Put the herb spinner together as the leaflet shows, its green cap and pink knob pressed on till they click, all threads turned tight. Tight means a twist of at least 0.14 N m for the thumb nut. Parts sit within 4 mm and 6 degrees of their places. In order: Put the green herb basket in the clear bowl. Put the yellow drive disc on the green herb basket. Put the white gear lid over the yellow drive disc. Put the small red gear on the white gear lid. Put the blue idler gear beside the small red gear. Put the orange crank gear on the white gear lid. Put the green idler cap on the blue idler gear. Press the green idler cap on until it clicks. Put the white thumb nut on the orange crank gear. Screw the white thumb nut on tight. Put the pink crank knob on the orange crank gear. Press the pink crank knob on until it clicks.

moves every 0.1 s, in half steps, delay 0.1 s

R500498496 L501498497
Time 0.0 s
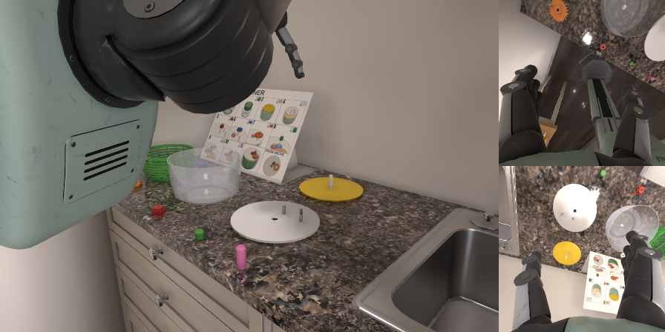C518 R510510446500600500409500541126t500425645i523574647m500574647r477574647e527431371 L416514456500600499591500459126t500576645i523426647m500426647r477426647e347435425

B501498494
B504494480
B507488462
L509498496 B509483448
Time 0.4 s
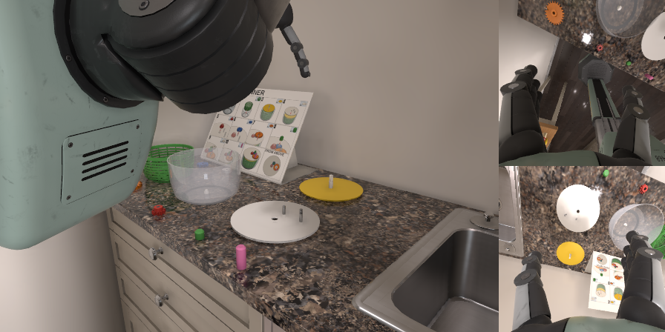C518 R515510443501600500410501544126t500425645i523574647m500574647r477574647e529431369 L421514457500600499590499455126t500576645i523426647m500426647r477426647e351435427

B510480441
B511480440
B509483448
R489496497 B507487462
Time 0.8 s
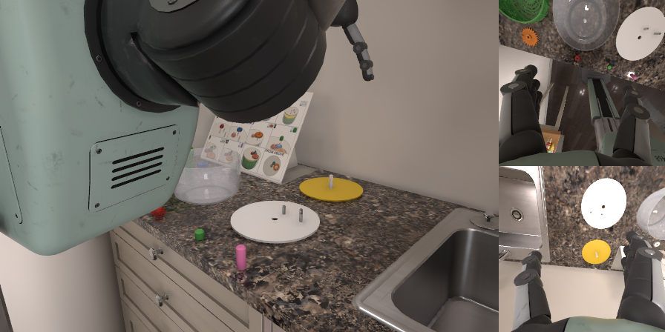C518 R545511427499600500420500559126t500425645i523574647m500574647r477574647e543431352 L454514456499600499580500441126t500576645i523426647m500426647r477426647e376435439

B503494481
hold
hold
hold
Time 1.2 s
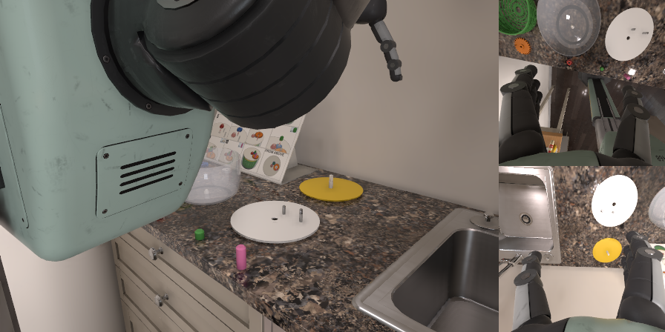C518 R551510420500600500423500563126t500425645i523574647m500574647r477574647e548431344 L462514454499600499577500436126t500576645i523426647m500426647r477426647e387435443

hold
hold
hold
hold
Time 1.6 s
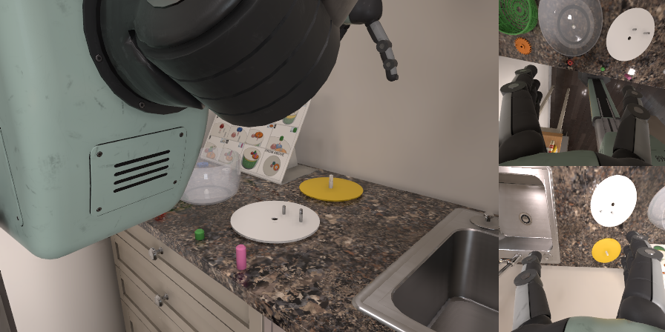C518 R550510421500600500423500563126t500425645i523574647m500574647r477574647e547431344 L462514455499600499577500437126t500576645i523426647m500426647r477426647e387435443

hold
hold
L490516520500496500500t500499500i500501500m500501500r500501500e500496497
L480534544500492500500t500496500i500504500m500504500r500504500e497504502
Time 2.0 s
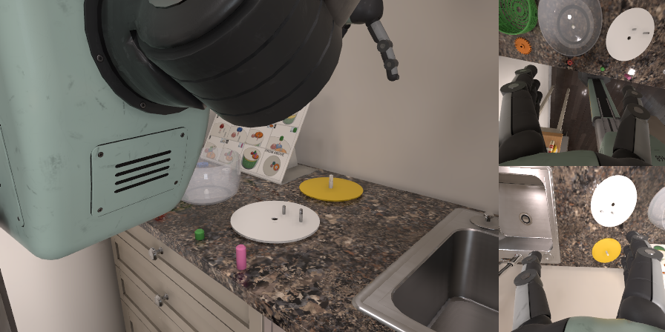C518 R550510421500600500423500563126t500425645i523574647m500574647r477574647e547431344 L461514455500600499577500437126t500576645i523426647m500426647r477426647e387435443

L471548565500484500500t500492500i500508500m500508500r500508500
L463560583502478499500t500490500i500509500m500509500r500509500
L459566591502474499500t500495502i500501501m500501501r500501501
L458568592502470499500t500482503i500508502m500508502r500508502
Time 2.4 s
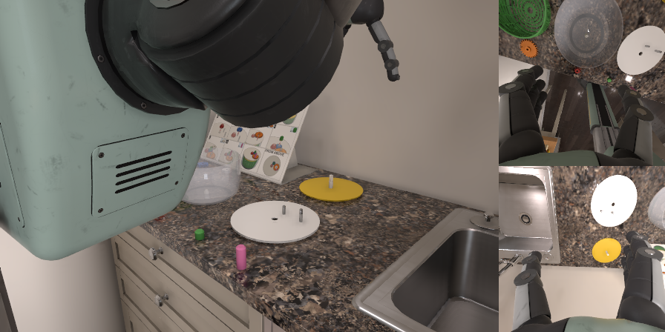C518 R550510421500600500423500563126t500425645i523574647m500574647r477574647e547431344 L455526471500600499585499447114t500567645i523435647m500435647r477435647e385439446

L458568589503468500500t500501499i500502499m500502499r500502499
L460566588503468500500t500501498i500502499m500502499r500502499e503544535
L460564588503466500500t500502499i500498499m500498499r500498499
L460566588501466502500t500480502i500510502m500510502r500510502
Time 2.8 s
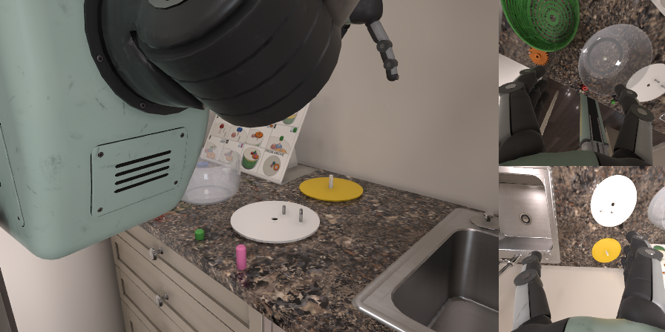C518 R550510421500600500423500563126t500425645i523574647m500574647r477574647e547431344 L446541492500600499595500469109t500564646i523437647m500437647r477437647e383448453

L461566590502468499500t500501499i500501500m500501500r500501500
L461566590502470499500t500497500i500501500m500501500r500501500
L460562585503474500500t500509498i500496499m500496499r500496499
L466556576503480500500t500506498
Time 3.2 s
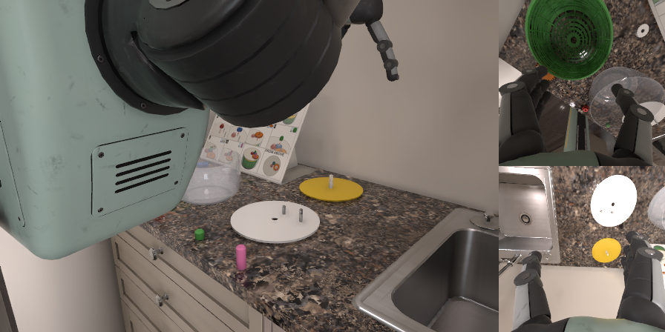C518 R550510421500600500423500563126t500425645i523574647m500574647r477574647e547431344 L437556512500600499600500492101t500558647i523440648m500440648r477440648e387456460

L476542559503486500500i500498499m500498499r500498499
L484526539503492500500
L493512517
hold
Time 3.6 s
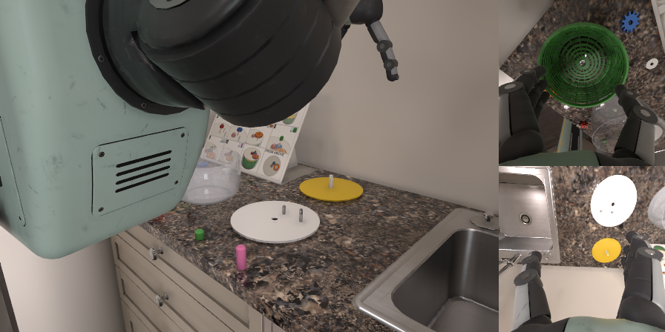C518 R550510421500600500423500563126t500425645i523574647m500574647r477574647e547431344 L432565524500600499600500502108t500563645i523438647m500438647r477438647e392463464

L501496494502500499500
hold
hold
hold
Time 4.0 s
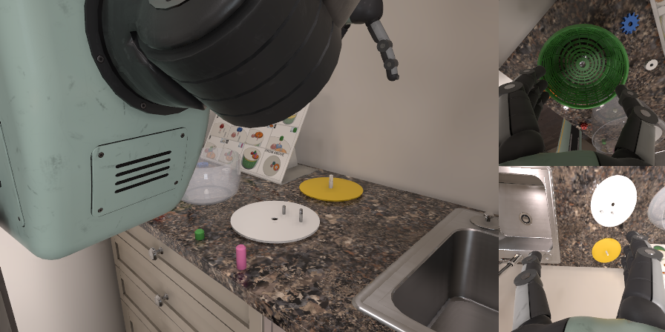C518 R550510421500600500423500563126t500425645i523574647m500574647r477574647e547431344 L432565524500600500600500502108t500564645i523438647m500438647r477438647e392463464

hold
hold
L501494494
hold
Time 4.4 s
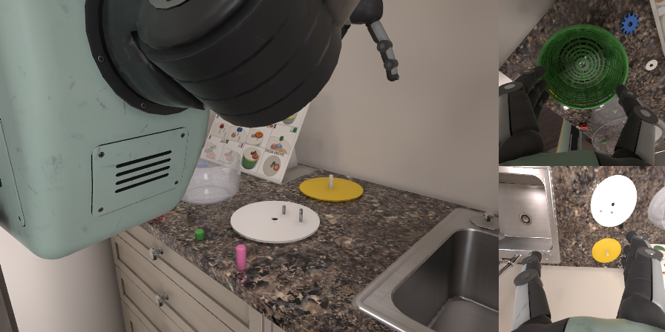C518 R550510421500600500423500563126t500425645i523574647m500574647r477574647e547431344 L432565524500600500600500501108t500564645i523438647m500438647r477438647e392463464

L501496494
hold
hold
L502518496e507518510
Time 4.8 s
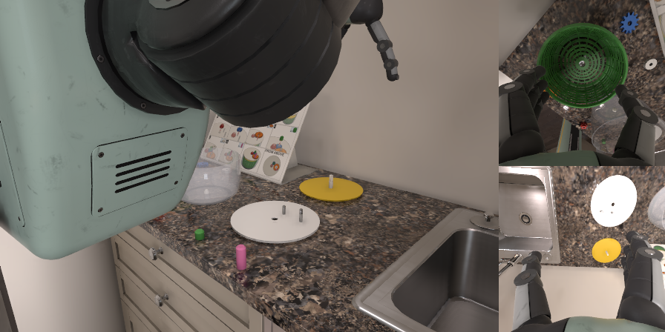C518 R550510421500600500423500563126t500425645i523574647m500574647r477574647e547431344 L432565523500600500600500502108t500564645i523438647m500438647r477438647e392463464

L502540496
L500550497
L500548497
L502546496
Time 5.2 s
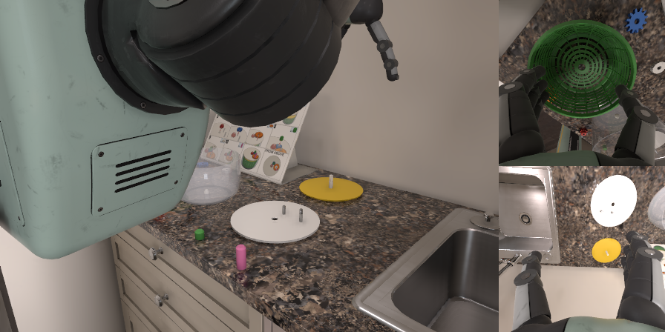C518 R550510421500600500423500563126t500425645i523574647m500574647r477574647e547431344 L432573523500600500600500501108t500564645i523438647m500438647r477438647e392467466

L502538496
L499520496
L499504496
hold
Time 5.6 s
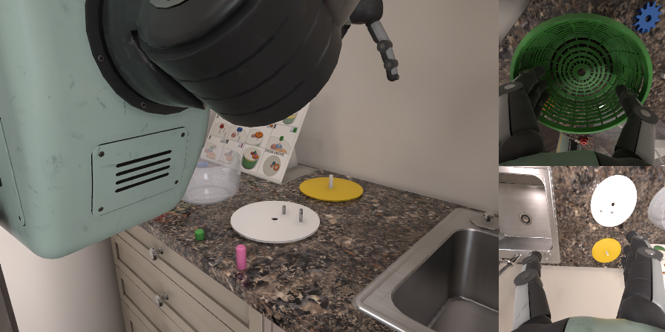C518 R550510421500600500423500563126t500425645i523574647m500574647r477574647e547431344 L433580523500600500600500502108t500564645i523438647m500438647r477438647e393471468

hold
L500498497t500502500i500497500m500497500r500497500
Lt500506500i500494500m500494500r500494500
Lt500509500i500491500m500491500r500491500
Lt500510500i500491500m500491500r500491500
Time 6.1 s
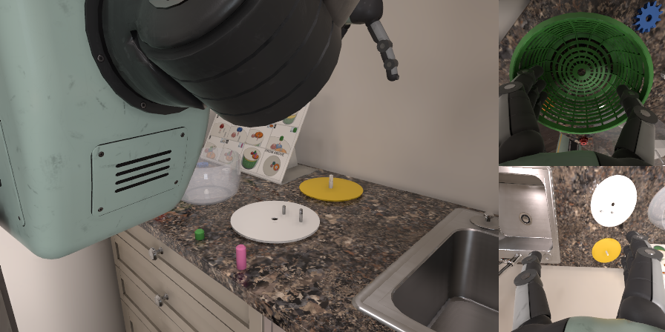C518 R550510421500600500423500563126t500425645i523574647m500574647r477574647e547431344 L433581523500600500600500502117t500567645i523433647m500433647r477433647e393471468

hold
hold
Lt500504499r500497499
Lt500505499i500497499r500496499
L500484497t500506498i500496499
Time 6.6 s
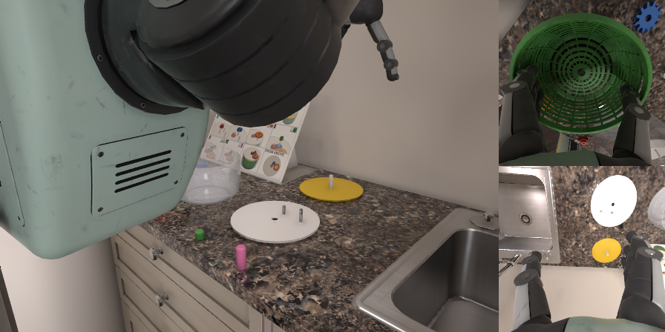C518 R550510421500600500423500563126t500425645i523574647m500574647r477574647e547431344 L433580523500600500600500502126t500572646i523428647m500426646r477429648e393471468

L499456496r500495498
L499424496t500507497i500495498
L501398494500504500500t500508496r500494497e498458484
L506384491500510500500i500494497e503452480
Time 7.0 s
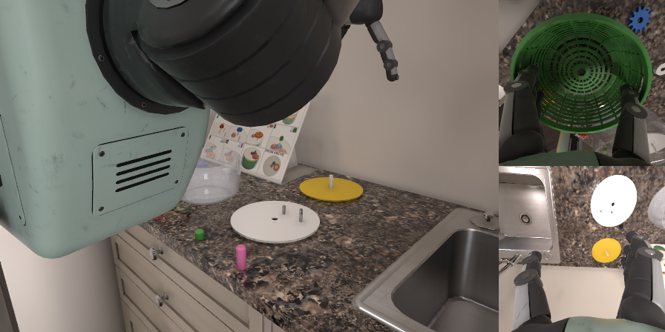C518 R550510421500600500423500563126t500425645i523574647m500574647r477574647e547431344 L432572523500600500600500501126t500572647i523428648m500426647r477429648e392466466

L513384481500518500500t500509495r500493497e510444476
L531406461501526502500i500494497r500492497e512448476
L555440433500530503500t500510495i500493497e510462480
L571470414498530501500
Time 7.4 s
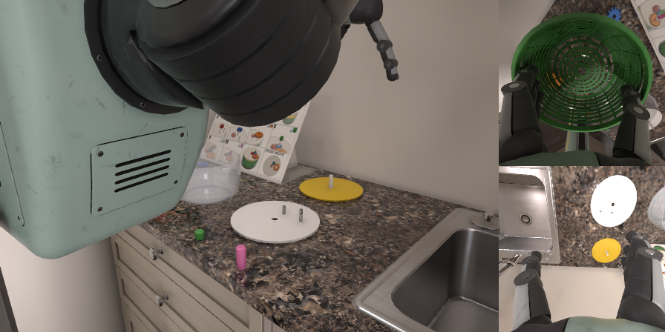C518 R550510421500600500423500563126t500425645i523574647m500574647r477574647e547431344 L436549519500600501599500488126t500573646i523428647m500426647r477429647e391455460

L578480407500532500500t500511495r500491496
L576484406500532500500
L576484406500532500500t500512495i500492497r500490496
L578486407497530500500e536488499
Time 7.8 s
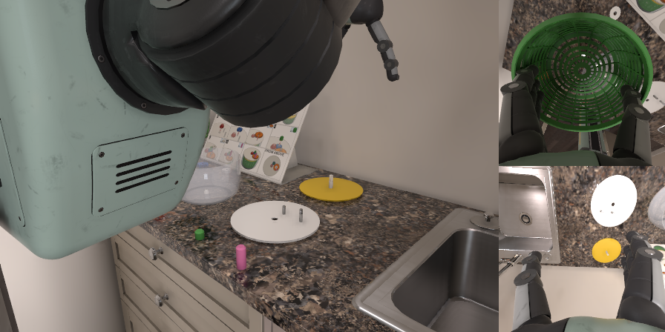C518 R550510421500600500423500563126t500425645i523574647m500574647r477574647e547431344 L452544501500600501594501465126t500573646i523428647m500426647r477429648e393449457

L578486407497526500500t500513494r500489495e536502509
L561510427500520500500i500491496r500488495e534512513
L536550457500516500500t500514493e528524519
L512580482499510498500i500490496r500487494
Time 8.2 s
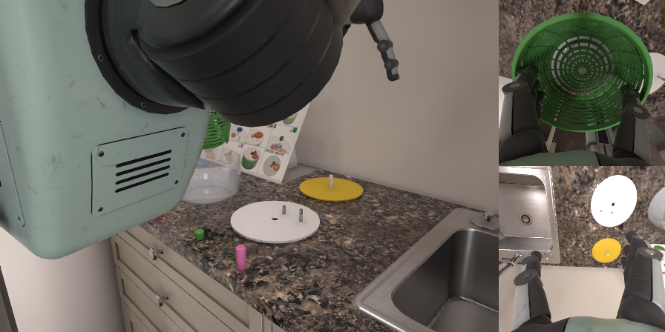C518 R550510421500600500423500563126t500425645i523574647m500574647r477574647e547431344 L467543482500600501585501448126t500573646i523428647m500426647r477429648e400448457

L502586496499504498500t500515493
L497586500r500486493
L499584498t500515492i500489495
L500570497r500485493
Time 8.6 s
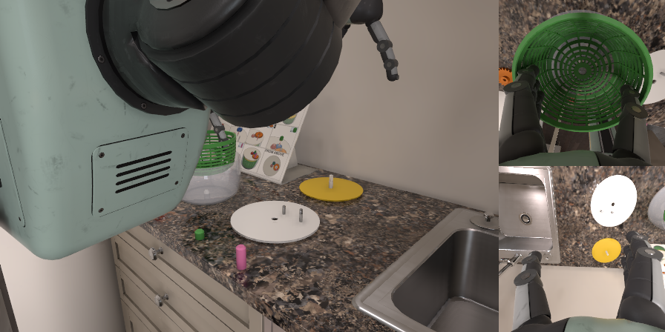C518 R550510421500600500423500563126t500425645i523574647m500574647r477574647e547431344 L469562480500600500583500444126t500573647i523428648m500426647r477429648e404455462

L500554497t500516491i500488494r500485493
L499534496t500517491r500485493e509526513
L498512497
L499500498t500517491i500488494r500484492
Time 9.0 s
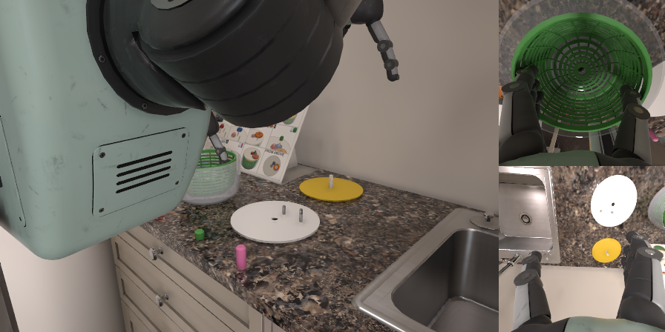C518 R550510421500600500423500563126t500425645i523574647m500574647r477574647e547431344 L469575480500600500583500444126t500572646i523427647m500426647r477428647e407462466

hold
Lr500483492
hold
Lt500518492i500488495r500483492
Lt500518492i500488495r500483492
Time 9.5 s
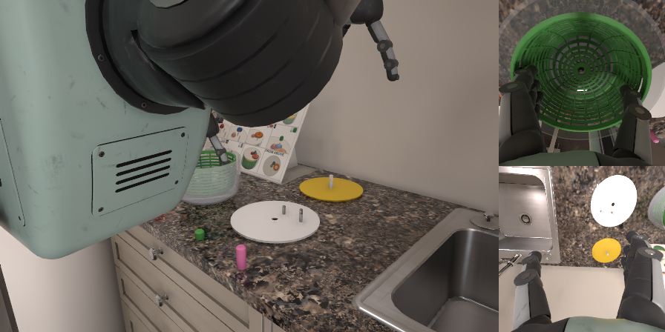C518 R550510421500600500423500563126t500425645i523574647m500574647r477574647e547431344 L469575480500600500583500444126t500572646i523427646m500426647r477427647e407462466

L498500497501500502500
L496502495501500504500r500482491
L499506496t500519490
L500506497t500520489
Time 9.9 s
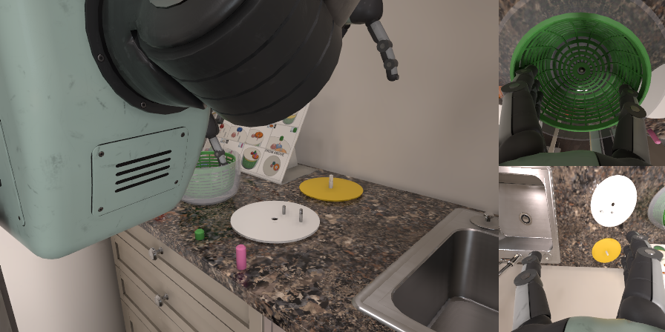C518 R550510421500600500423500563126t500425645i523574647m500574647r477574647e547431344 L469576480498600500583502444126t500571647i523426647m500426647r477427647e408462466

L499508498t500521488i500488494r500482491
L499506498t500522488i500488494
L498504497t500522488
L500502497t500522488i500487494r500481490
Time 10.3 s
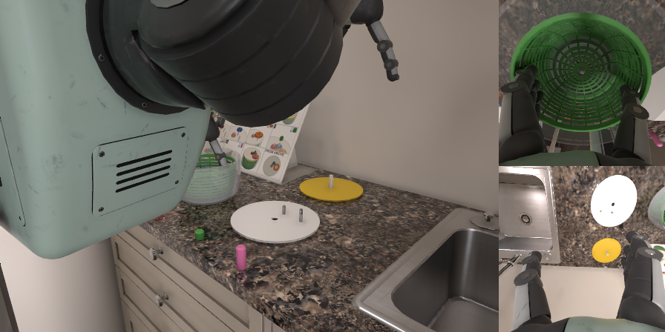C518 R550510421500600500423500563126t500425645i523574647m500574647r477574647e547431344 L469578480498600500583502444126t500572646i523427647m500426647r477428647e409463466

Lr500480490
Lt500522488
Lt500523487r500480489
Li500486493r500479489
Lt500505497i500499498m500504500r500496497
L499496496t500497498i500505499m500507500r500503499
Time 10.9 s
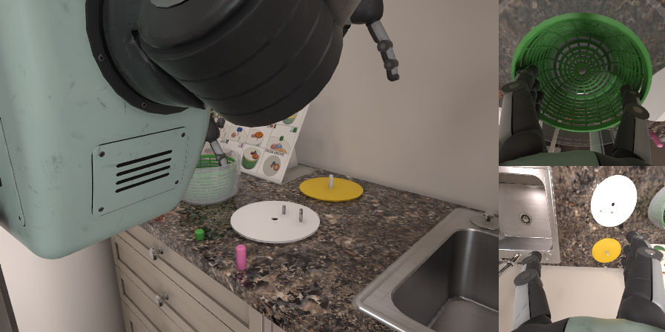C518 R550510421500600500423500563126t500425645i523574647m500574647r477574647e547431344 L469578480498600500583502444126t500572646i523427647m500426647r477428647e409463466

Lt500496499m500509500r500508499
L499494498i500506501m500504500r500505500
L499494498t500496500i500506500m500504500r500505500
L500494497t500497500
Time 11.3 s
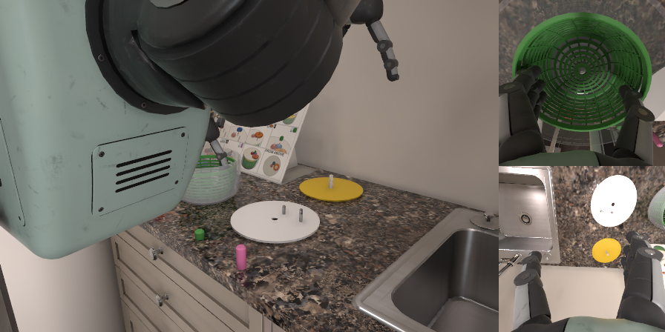C518 R550510421500600500423500563126t500425645i523574647m500574647r477574647e547431344 L469578480498600500583502444117t500569645i523432646m500435647r477435647e409463466

L500482497t500497500
L500460497t500493502i500504501m500504501r500504501
L492434496t500476503i500513502m500513502r500513502
L484416494t500499500i500499500m500499500r500499500
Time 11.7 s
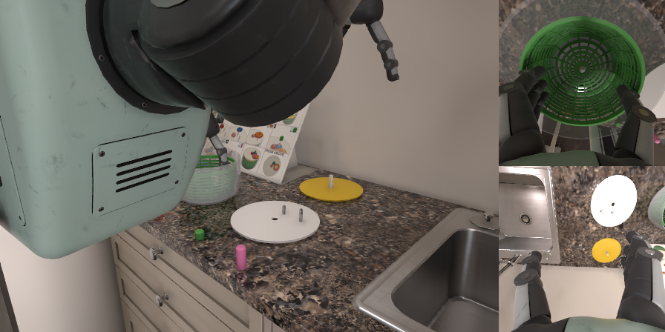C518 R550510421500600500423500563126t500425645i523574647m500574647r477574647e547431344 L469574480498600500583502444110t500565645i523438647m500438647r477437647e408461465

L460412492t500505498m500496499r500496499e445466478
L430424491
L415440492
L414446493
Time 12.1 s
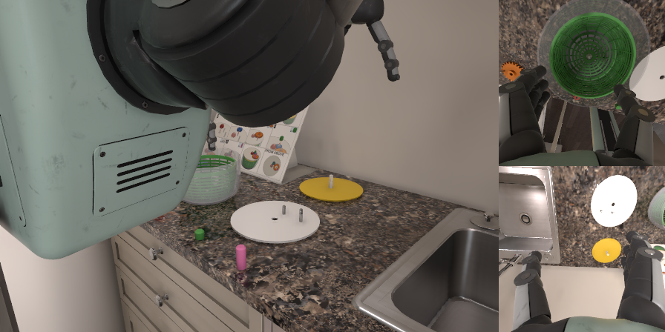C518 R550510421500600500423500563126t500425645i523574647m500574647r477574647e547431344 L460556479498600501583502444107t500563646i523438647m500438647r477438647e395453460

L428456493
L451468493e460486475
L474480494e484482482
L492490496e500488493
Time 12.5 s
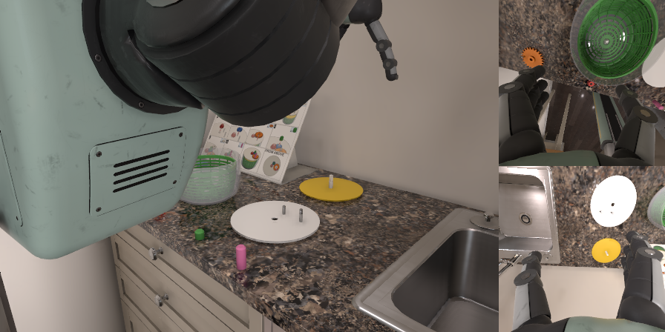C518 R550510421500600500423500563126t500425645i523574647m500574647r477574647e547431344 L445547478499600500583501444109t500564645i523437647m500438647r477437647e379451454

Le504496499
hold
hold
hold
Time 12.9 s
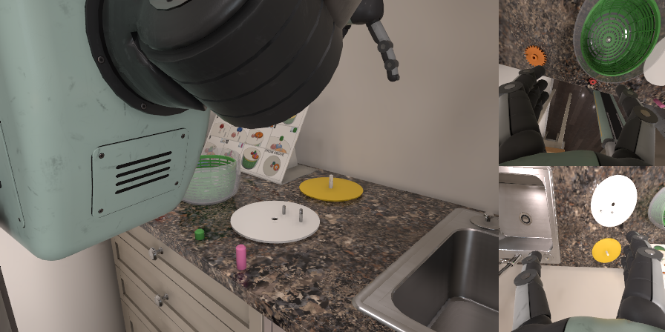C518 R550511421500600500423500563126t500425645i523574647m500574647r477574647e547431344 L444546478498600500583502444109t500564645i523437647m500438647r477437647e378450453

B500500501
B501502509
B502505523
B503509539
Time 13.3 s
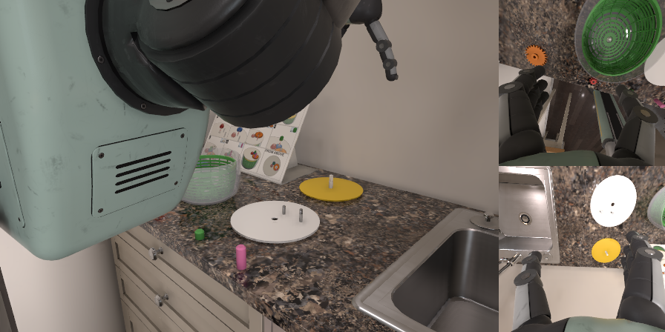C518 R549510422500600500422500563126t500425645i523574647m500574647r477574647e547431345 L442546478498600500583502445109t500564645i523437647m500438647r477437647e377450452

B503513553
B503516563
L493500499 B504517568
B504516567
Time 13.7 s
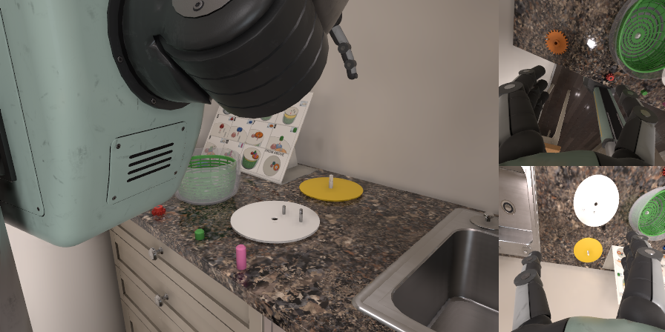C518 R533511441500600500414500550126t500425645i523574647m500574647r477574647e541431365 L418546481498600500591502458109t500564645i523437647m500438647r477437647e357450445

B504515563
B503512555
B502509542
B501506527
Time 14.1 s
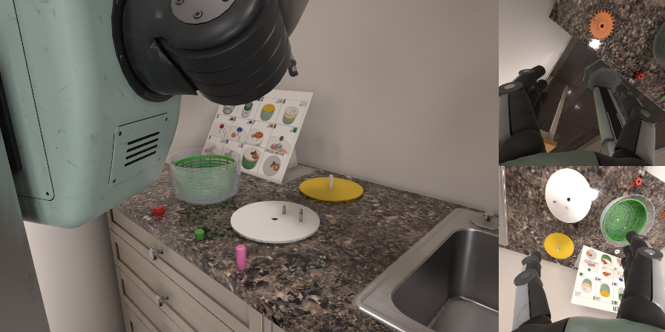C518 R506510462500600500406500533126t500425645i523574647m500574647r477574647e530431388 L386546479498600499597501476109t500564645i523437647m500438647r477437647e334450432

hold
hold
hold
hold
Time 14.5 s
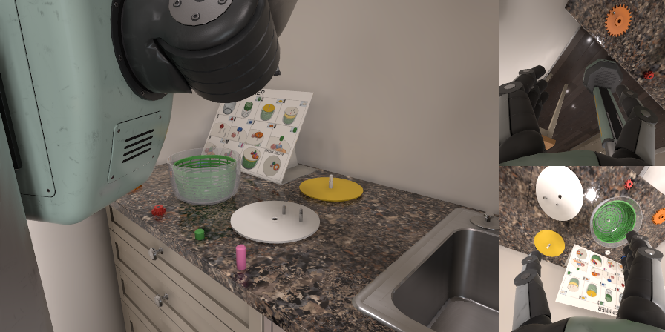C518 R499510465500600500404500529126t500425645i523574647m500574647r477574647e526431393 L379546477498600499598502480109t500564645i523437647m500438647r477437647e328450428

hold
hold
hold
hold
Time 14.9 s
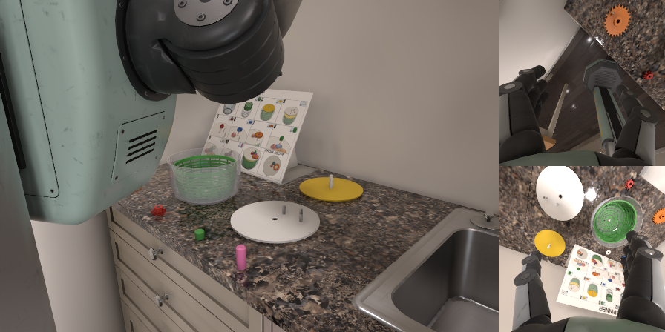C518 R499510465500600500404500529126t500425645i523574647m500574647r477574647e526431393 L379546477498600499598502480109t500564645i523437647m500438647r477437647e328450428

hold
R505502497
R521520503500504502500t500503500i500496500m500496500r500496500
R539542509500508502500t500507500i500493500m500493500r500493500
